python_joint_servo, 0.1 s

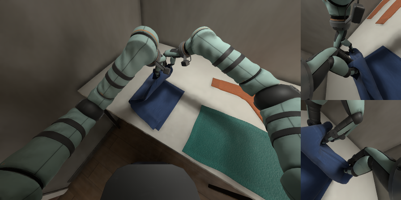R joints 78 48 -44 87 94 -71 19, 647 -86 883, 8 10 -99, 64 76 13, 4, tips 13 27 105, 18 43 106, 3 44 107. L joints 73 13 -28 100 71 -124 73, 564 -42 913, 5 -2 -100, -88 48 -5, 4, tips 12 -25 105, 18 -43 106, 2 -41 106. Torso joints 140. Base. Head 0 42. Camera 214 -1 1233, 54 0 -84, 0 -100 0
right.servo_j([1.357, 0.830, -0.776, 1.514, 1.645, -1.238, 0.328])
right.gripper.move(0.004)
right.move_thumb(0.013, 0.027, 0.105)
right.move_index(0.018, 0.043, 0.106)
right.move_middle(0.003, 0.044, 0.107)
left.servo_j([1.279, 0.224, -0.486, 1.743, 1.243, -2.171, 1.275])
left.gripper.move(0.004)
left.move_thumb(0.012, -0.025, 0.105)
left.move_index(0.018, -0.043, 0.106)
left.move_middle(0.002, -0.041, 0.106)
torso.move(0.140)
base.move(0.000, 0.000, 0.000)
head.move(-0.001, 0.732)

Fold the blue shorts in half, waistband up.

right.servo_j([1.311, 0.852, -0.758, 1.551, 1.622, -1.198, 0.309])
right.gripper.move(0.000)
right.move_thumb(0.016, 0.062, 0.088)
right.move_index(0.015, 0.023, 0.094)
right.move_middle(0.005, 0.029, 0.099)
left.servo_j([1.275, 0.216, -0.521, 1.747, 1.225, -2.152, 1.296])
left.gripper.move(0.000)
left.move_thumb(0.016, -0.060, 0.089)
left.move_index(0.015, -0.019, 0.093)
left.move_middle(0.005, -0.028, 0.099)
